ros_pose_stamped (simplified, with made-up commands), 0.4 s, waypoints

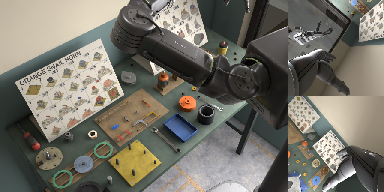R 502 -199 422, 0 0 -100, 90 43 0, 81, tips 13 -10 103, 18 89 104, 3 90 105, -11 90 102, -24 88 86. L 610 49 592, 96 -26 4, 23 91 34, 81, tips 13 10 103, 18 -89 104, 3 -90 105, -11 -90 102, -24 -88 86. Base. Camera -325 705 1164, 59 -32 -74, -49 -87 -1
right_pose: {position: {x: 0.5022, y: -0.1993, z: 0.4222}, orientation: {x: -0.534, y: -0.845, z: -0.001, w: 0.001}}
right_gripper: {position: 0.0806}
right_thumb: {thumb_x: 0.0125, thumb_y: -0.0104, thumb_z: 0.1033}
right_index: {index_x: 0.0177, index_y: 0.0890, index_z: 0.1043}
right_middle: {middle_x: 0.0033, middle_y: 0.0896, middle_z: 0.1053}
right_ring: {ring_x: -0.0105, ring_y: 0.0899, ring_z: 0.1022}
right_little: {little_x: -0.0237, little_y: 0.0879, little_z: 0.0858}
left_pose: {position: {x: 0.6099, y: 0.0492, z: 0.5924}, orientation: {x: 0.208, y: 0.659, z: 0.031, w: 0.722}}
left_gripper: {position: 0.0806}
left_thumb: {thumb_x: 0.0127, thumb_y: 0.0104, thumb_z: 0.1033}
left_index: {index_x: 0.0177, index_y: -0.0891, index_z: 0.1042}
left_middle: {middle_x: 0.0033, middle_y: -0.0896, middle_z: 0.1052}
left_ring: {ring_x: -0.0105, ring_y: -0.0901, ring_z: 0.1021}
left_little: {little_x: -0.0237, little_y: -0.0880, little_z: 0.0857}
base: {forward: 0.0000, left: 0.0000, turn_left: 0.000}

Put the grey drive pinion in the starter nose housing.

right_pose: {position: {x: 0.5021, y: -0.2001, z: 0.4216}, orientation: {x: -0.532, y: -0.847, z: -0.003, w: 0.004}}
right_thumb: {thumb_x: 0.0125, thumb_y: -0.0103, thumb_z: 0.1033}
left_pose: {position: {x: 0.5846, y: 0.1669, z: 0.4824}, orientation: {x: -0.297, y: 0.901, z: -0.021, w: 0.316}}
left_little: {little_x: -0.0237, little_y: -0.0879, little_z: 0.0857}
base: {forward: 0.0000, left: 0.0001, turn_left: 0.000}
